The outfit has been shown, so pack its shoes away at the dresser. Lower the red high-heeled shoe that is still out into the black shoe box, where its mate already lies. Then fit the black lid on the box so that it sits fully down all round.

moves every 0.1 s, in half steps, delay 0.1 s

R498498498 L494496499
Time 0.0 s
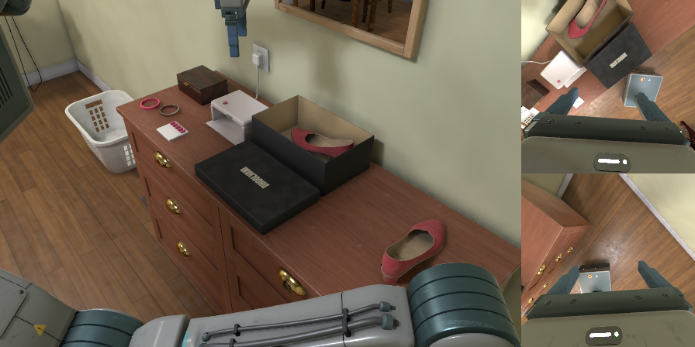C540 R537633296500600500489500401110e453612305 L485603492500600500489500401110e404550535

L496498498498498500500
L503506490492494495500e500518498
L518516478483486490500e502536496
L536528463469478485500
L553538447458468482500
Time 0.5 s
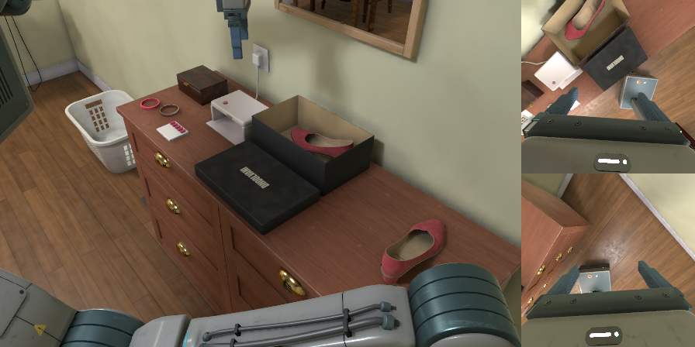C540 R537633296500600500489500401110e453612305 L487605490503600494493495400110e404552535

L567542432448460481500
L578542423440456480500
L582536421437456482500
L577528425441458486500
R496498498 L565518434449464489500
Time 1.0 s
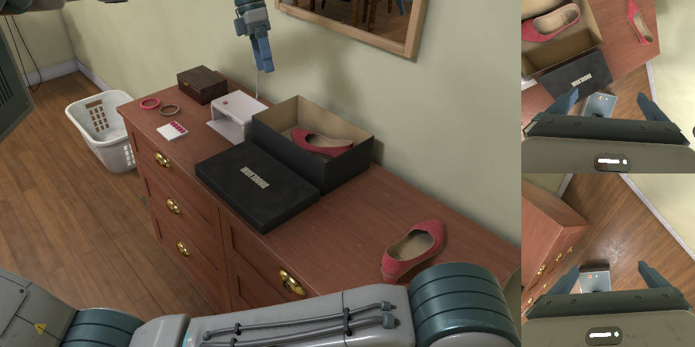C540 R537633296500600500489500401110e453612305 L503614475523588458519453414110e406579529

L547510448463472492500
L529504467476482496500
hold
hold
hold
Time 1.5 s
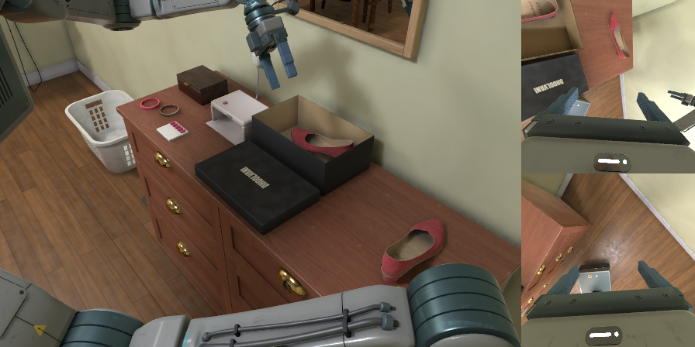C540 R537633296500600500489500401110e453612305 L510616469531578446528438427110e408590525

hold
hold
hold
L494494497
L492494497
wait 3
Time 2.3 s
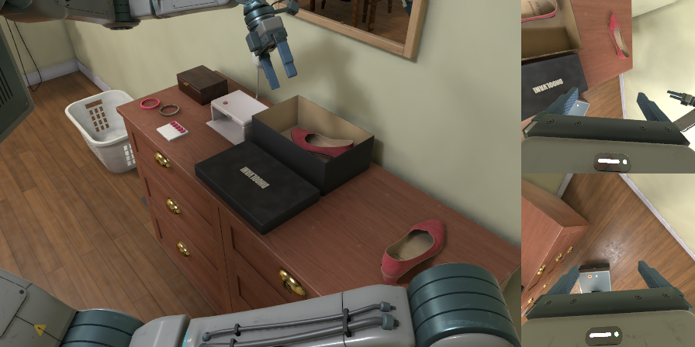C540 R537633296500600500489500401110e453612305 L510616468532578446528438427110e407589525

hold
L514510481504496502477
L536524463510492505469
L562542442517486510500
L579550427521480512460
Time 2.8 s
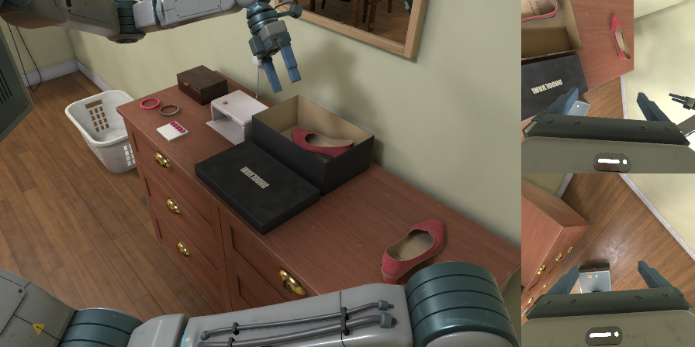C540 R536633296500600500489500401110e453612305 L514620465532581451532442425109e415603516

L588556416525478514500
L591558410527476515474
L591558410527476515500
L589556410527476515492
L589558412527476515500
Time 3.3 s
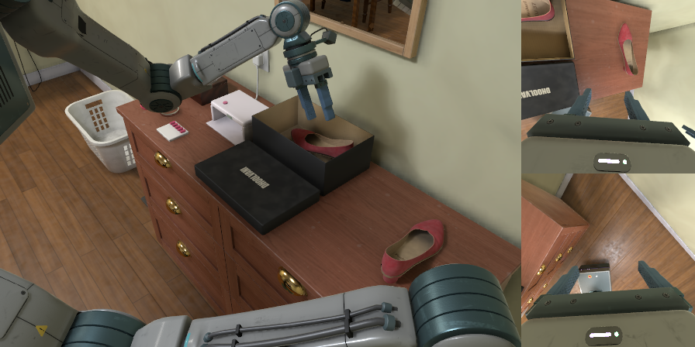C540 R537634296500600500489500401110e453612305 L532631450529590468548457423053e435624483

R496496500 L589558412527476515492
L589560412527476515500
L589560414527476515495
L589560414529478515500
L586558416529478515500
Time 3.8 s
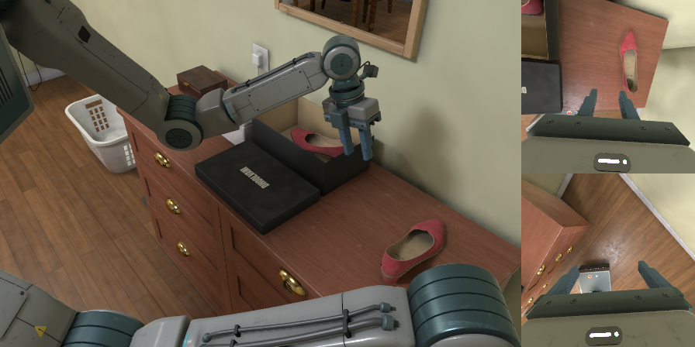C540 R537633296500600500489500401110e453612305 L552645430521597491566479428040e456624441

L584556416527478513500
L582552421525480512500
L571546430523482510500
L557536445519486508500
L533524465
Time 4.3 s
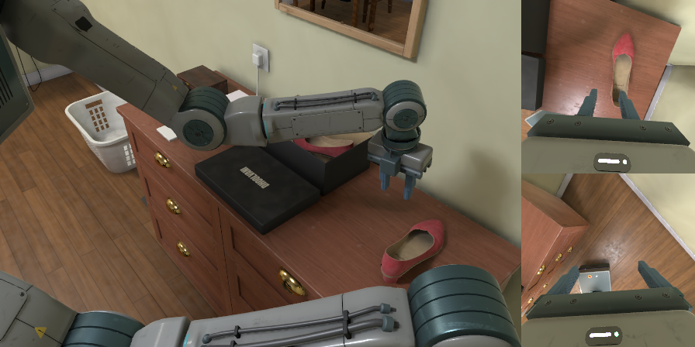C540 R537633296500600500489500401110e453612305 L568655415512599509576497435040e469609423

hold
hold
hold
hold
L498498502500498500500
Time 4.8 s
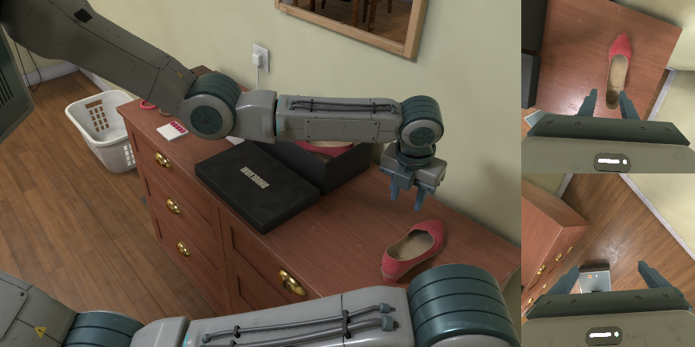C540 R537633296500600500489500401110e453613305 L571657412511599513578500437040e475600419

hold
hold
hold
R496500502 L496500502
R496512502e504512498 L496510502e506506501
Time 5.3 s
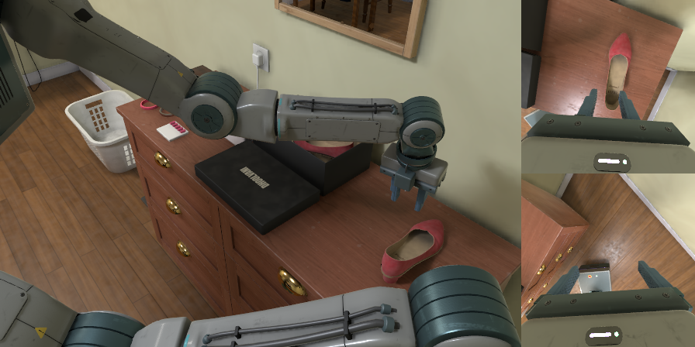C540 R537633296500600500489500401110e453612305 L571658412511599513578500438040e475599419

R498530502e504528498 L496528502e506524501
R498550500e504546498 L496548502e506540501
R500562500e502554500 L498564502e506544501
R500564500e502556500 L498564502e506546501
R498562500e502556500 L496562500e506546501
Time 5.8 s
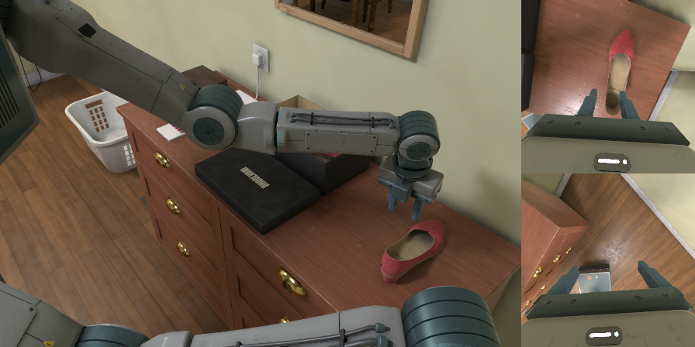C540 R537644296500600500489500401110e453622305 L571668412510599513578500438040e475608419

R496556502e502554500 L496554500e506546499
R496552502e502552500 L496552500e506546499
R496550500e504552498 L496550502e506548501
R498544500e506550499 L496542502e504550500
R498530500e506536499 L496528502e504536500
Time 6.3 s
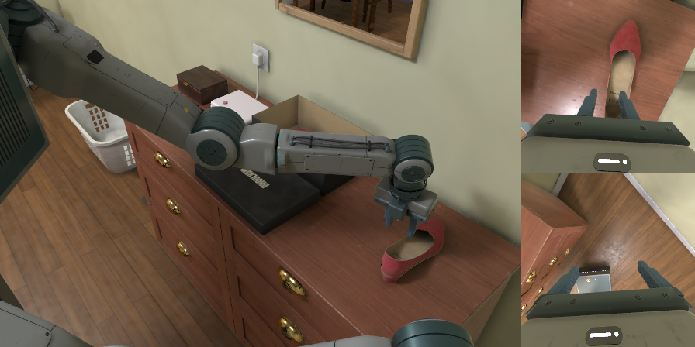C540 R537654296500600500489500401110e452631306 L571679412511599513578500438040e475617419

hold
hold
hold
hold
hold
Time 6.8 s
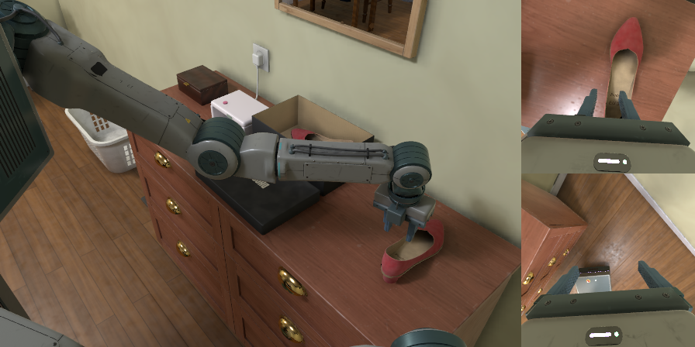C540 R537657296500600500489500401110e453636305 L571681412511599513578500438040e475623419

L498498500
L498500500
L498514500
L498530502
L498542502
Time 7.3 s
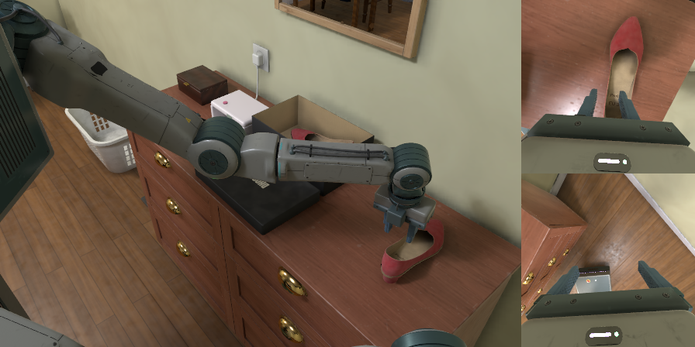C540 R537657296500600500489500401110e453636305 L571684412510599513578500438040e475622419

L498546502500502498500
L498542502
L496536502
L496520502500500500500
hold
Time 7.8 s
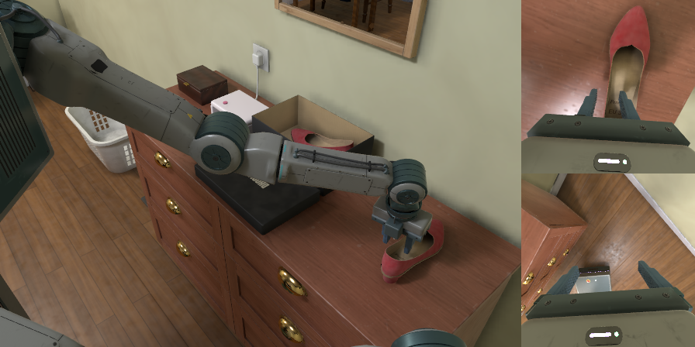C540 R537657296500600500489500401110e453636305 L572692412511598514578500437040e477620419

hold
L494496501500500500460
hold
hold
hold
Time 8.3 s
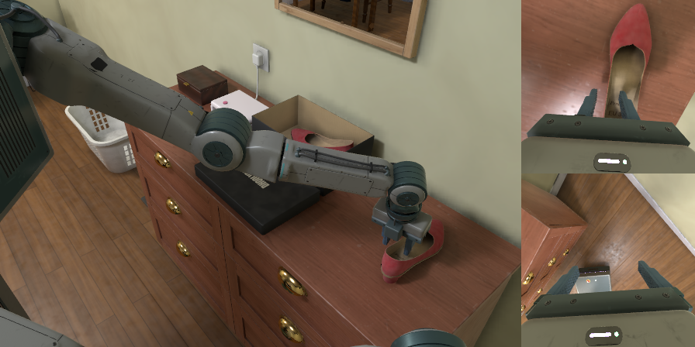C540 R537657296500600500489500401110e453636305 L572693412511598514578500437021e478618419

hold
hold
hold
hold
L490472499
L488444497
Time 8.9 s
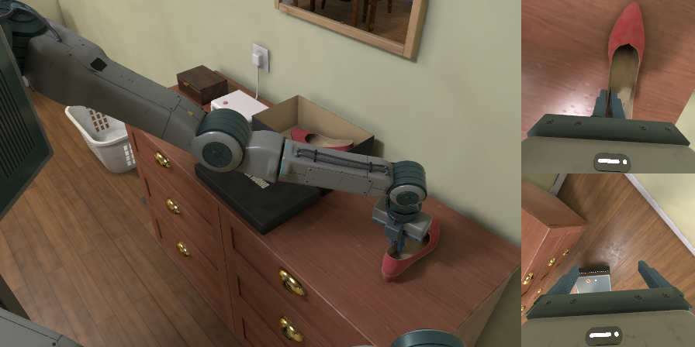C540 R537657296500600500489500401110e453636305 L572692412511598513578500437007e477619419

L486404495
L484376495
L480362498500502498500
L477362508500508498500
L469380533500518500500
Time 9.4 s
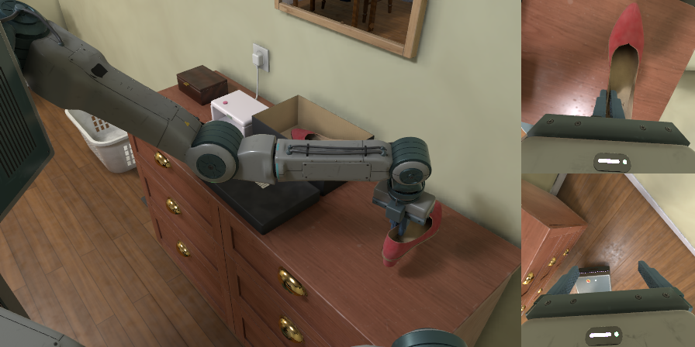C540 R537657296500600500489500401110e453636305 L569673412511598513577500437007e473626418

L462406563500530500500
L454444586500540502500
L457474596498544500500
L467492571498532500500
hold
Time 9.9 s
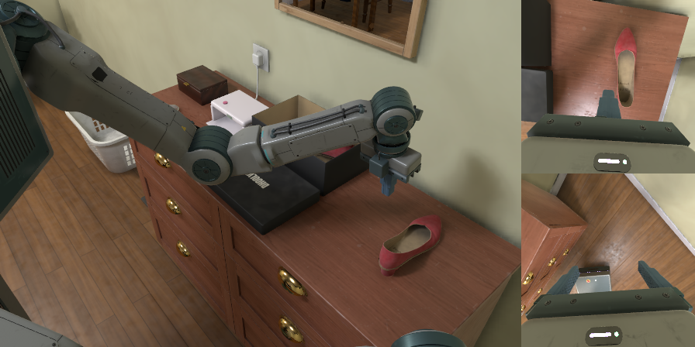C540 R537657296500600500489500401110e453636305 L562658425514598510561499421000e468635429

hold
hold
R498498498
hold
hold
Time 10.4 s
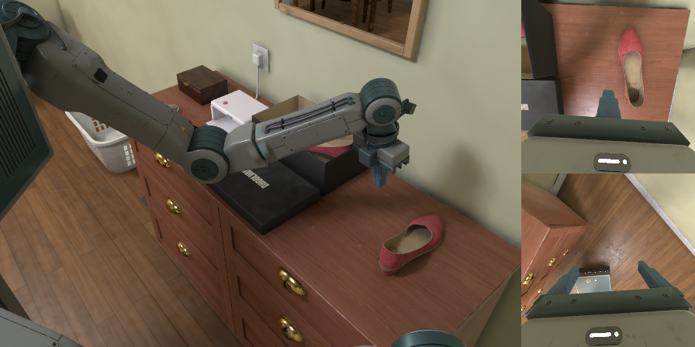C540 R537657295500600500489500401110e453636305 L561658428515599509557499418000e468635431

L511506495505492494538
L528518485511484491540
L547536470515474487500
L556552459517466488500
L545576448507466495500
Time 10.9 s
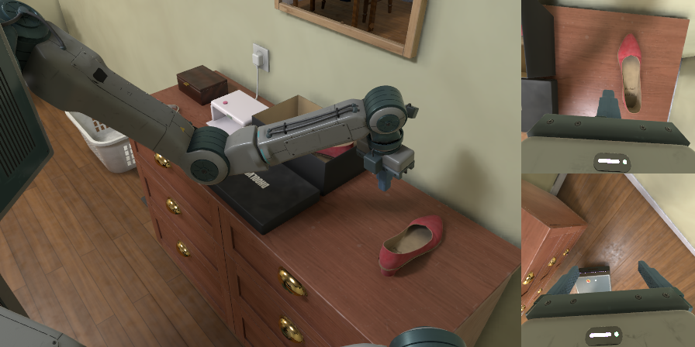C540 R537657296500600500489500401110e453636305 L566662426518597516565501424008e469633425

L530594443494470503500
L512596457489480505500
L502582474489488505500
L497554488
hold
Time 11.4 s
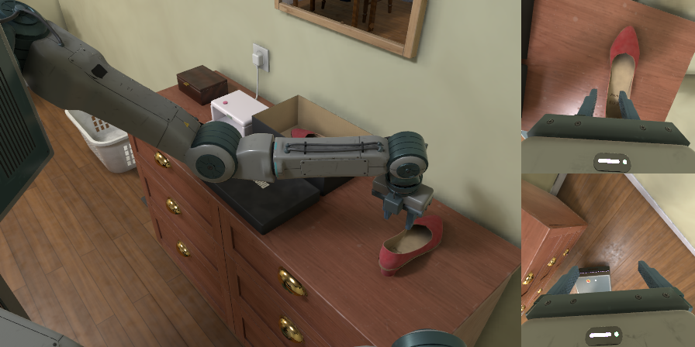C540 R537657296500600500489500401110e453636305 L571680417513598517577500436040e474626420

hold
hold
hold
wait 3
L498496504
hold
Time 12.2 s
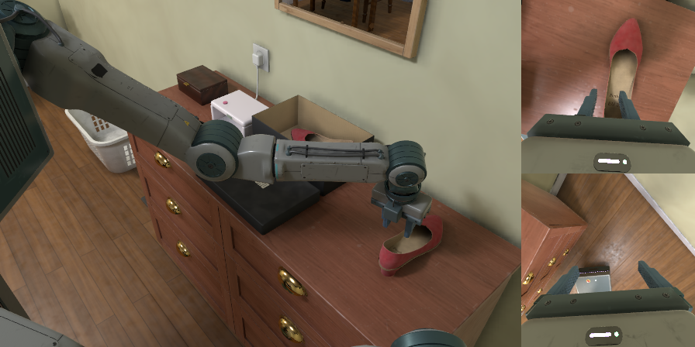C540 R537657296500600500489500401110e453636305 L571682416513598516577500436040e474626420

hold
hold
hold
L496512500
L496528498
L494542497
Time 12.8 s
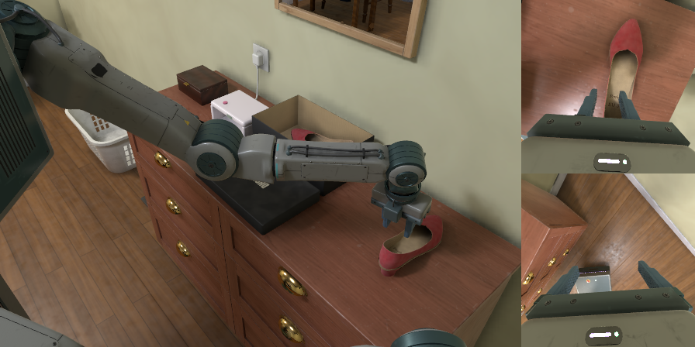C540 R537657296500600500489500401110e453636305 L571684417513598516577500436040e474625421

L496544498502500498500
L496542500
L496534500
L496522502
hold
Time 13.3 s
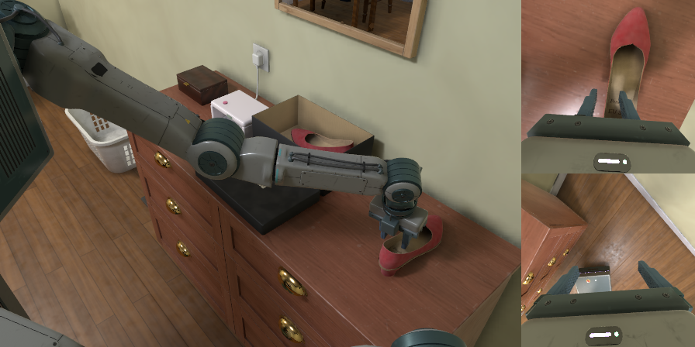C540 R537657296500600500489500401110e453636305 L571692416514598517577500436040e474624420

hold
L494496501500500500460
L494496499
hold
L496496500
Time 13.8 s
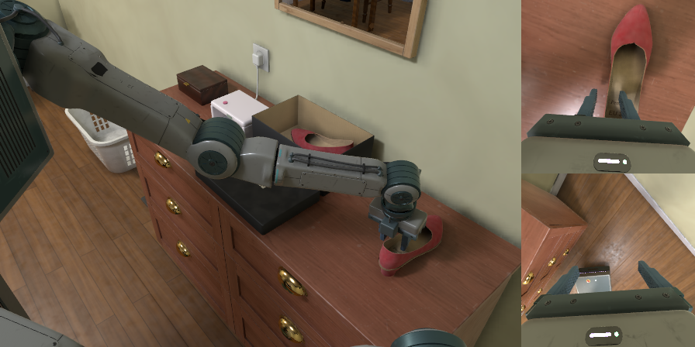C540 R537657296500600500489500401110e453636305 L571693416514598517577500436040e475624420

hold
hold
hold
hold
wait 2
L492470499
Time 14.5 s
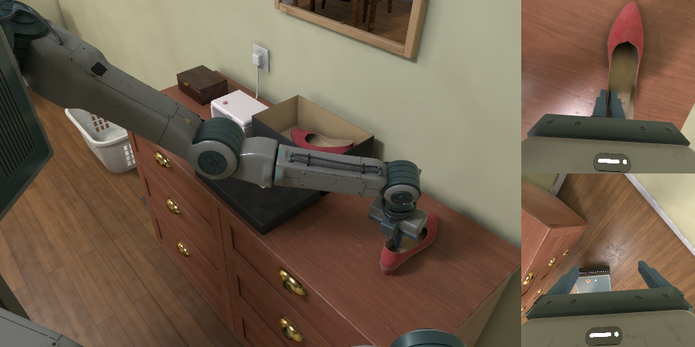C540 R537657296500600500489500401110e453636305 L571693416514598517577500436007e475624420

L490438497
L489396493
L485368493
L478356500500504500500
L472358515500512500500
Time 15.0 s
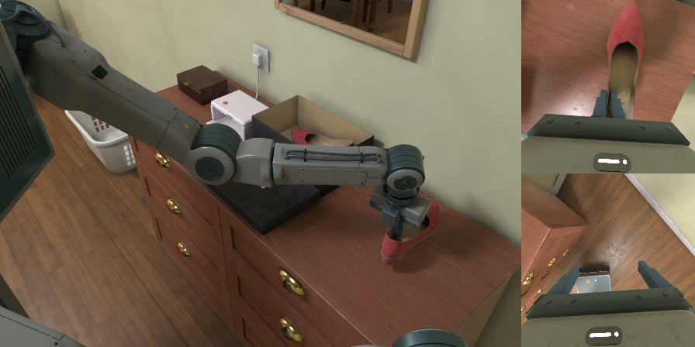C540 R537657296500600500489500401110e453636305 L570678415513598517577500436007e472628419

L466384545498524500500
L457416574498536500500
L451452598498544500500
L450474608500548500500
L449488612500550500500
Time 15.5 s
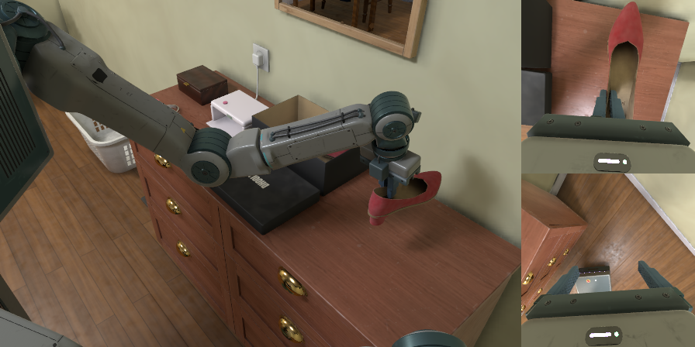C540 R537657296500600500489500401110e453636305 L562659427516598512562499421007e467636430

L449494610500550500500
L449496610498550500500
L450496608498550500500
L450494608498550500500
L448494608500548500500
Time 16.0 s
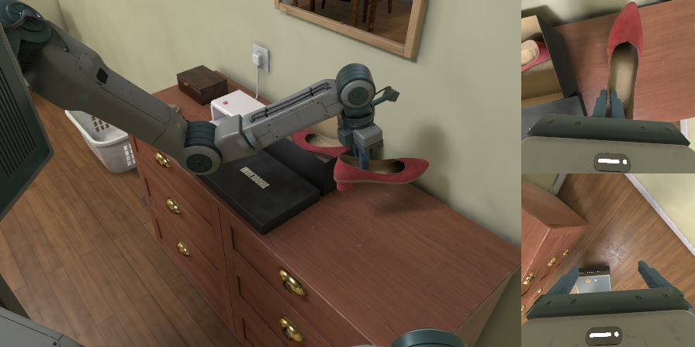C540 R537657296500600500489500401110e453636305 L553659449519598504530498405007e459643453

L448494608500548500500
L448496608498548500500
L450494608498550500500
L448494608498550500500
L448494608498550500500
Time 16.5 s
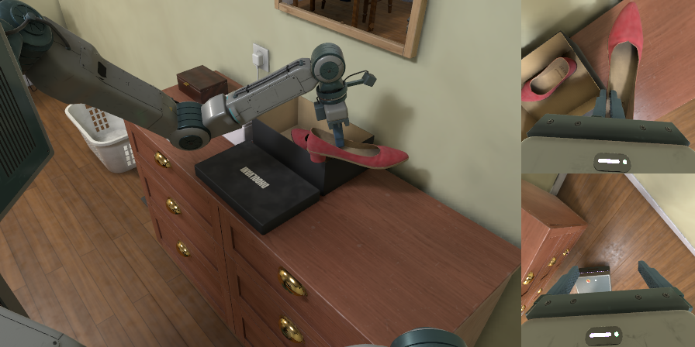C540 R537657296500600500489500401110e453636305 L543659472519598496495497400007e448642477

L448494608498548500500
L448494608498548500500
L446494605498548500500
L446494605498550498500
L446494605500548500500
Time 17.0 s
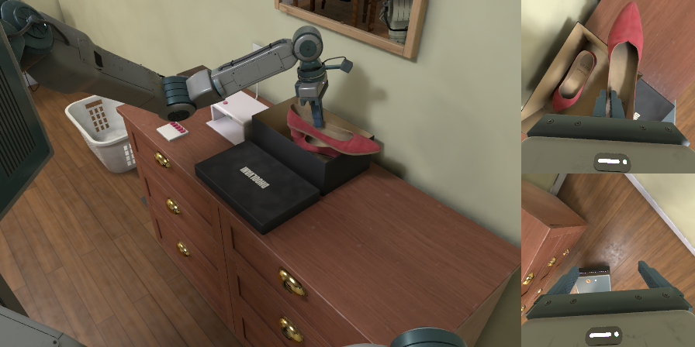C540 R537657296500600500489500401110e453636305 L533659492517598489464496407007e439636495

L450494600500546500500
L455494590500540500500
L461494577498536500500
L466494565498530500500
L476492542500520500500
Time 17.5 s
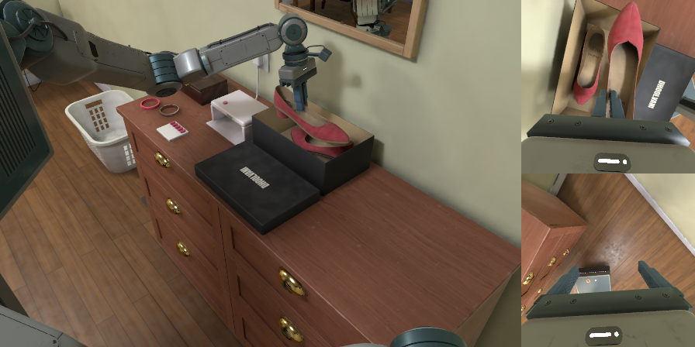C540 R537657296500600500489500401110e453636305 L524659512512598484436495423007e430627509

hold
hold
hold
hold
L496496498498500500500
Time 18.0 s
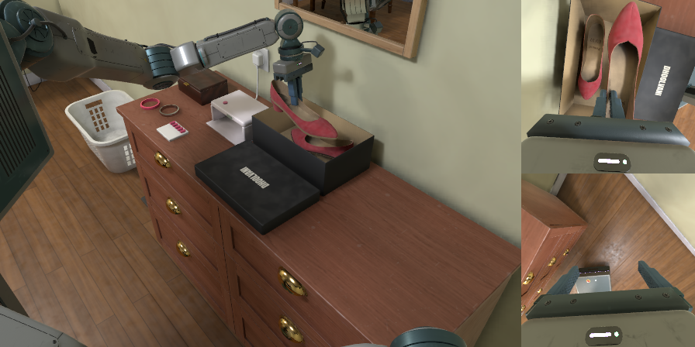C540 R537657296500600500489500401110e453636305 L521659518511598483430495429007e428624512

L496500498498502500500
L490520495494506501500
L487546491492508503500
L487574489492508503500
L491592491
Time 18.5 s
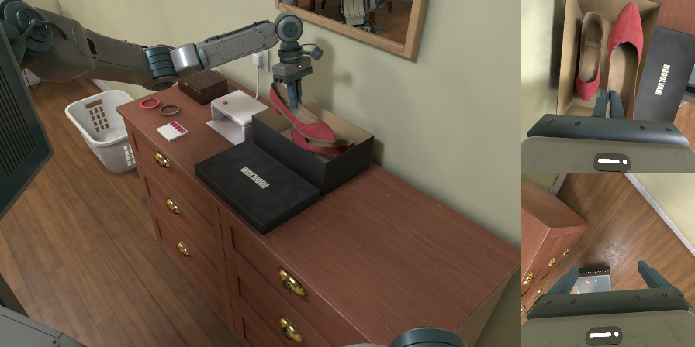C540 R537657296500600500489500401110e453636305 L520663517509598480428492431007e427626511

L495604493
L494606495
L496596496
L496580498
L496562498
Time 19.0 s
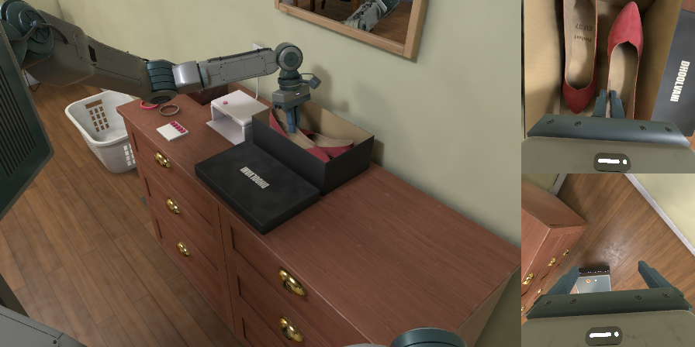C540 R537657296500600500489500401110e453636305 L520685516508597478427491433007e427634505

L496546498500500500522
L496526498
hold
L498502498
hold
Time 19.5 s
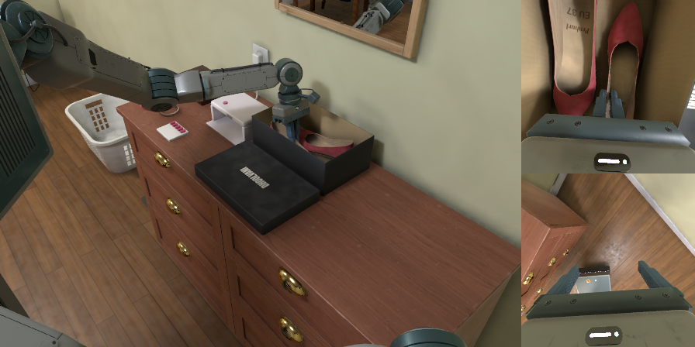C540 R536657296500600500489500401110e453636305 L520692516508597478427491433013e428636503

hold
hold
hold
hold
hold
